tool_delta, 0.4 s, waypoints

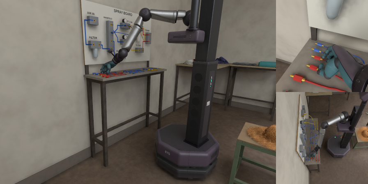R -279 211 1341, -33 88 -35, -73 0 68, 9, tips 17 30 106, 17 65 108, 6 43 74, -10 40 66, -21 40 59. Base. Camera 996, 0 25 97, 100 -2 0

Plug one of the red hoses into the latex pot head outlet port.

R497511505501500500500t500500500i500500500m500500500r500500499l501500499 B500500500
